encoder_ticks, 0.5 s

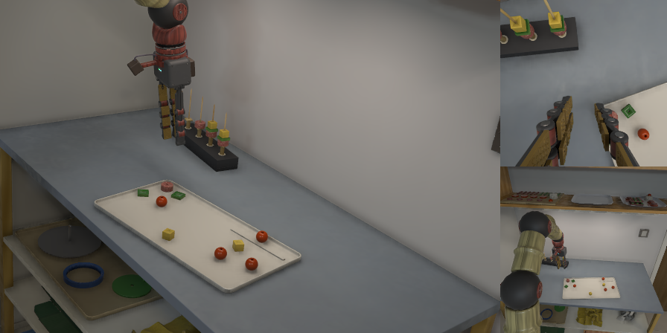R joints -17 20 28 79 -3 44 15, 675 184 112, 14 1 -99, 6 -100 0, 33. Torso joints 29. Base. Camera 134 -1196 691, 43 81 -40, 90 -42 12
1859,2279,2368,2946,2019,2552,2220,33,29,0,0,2048

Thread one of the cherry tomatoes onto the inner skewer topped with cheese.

1943,2125,2466,3136,1990,2325,2189,33,29,0,0,2048
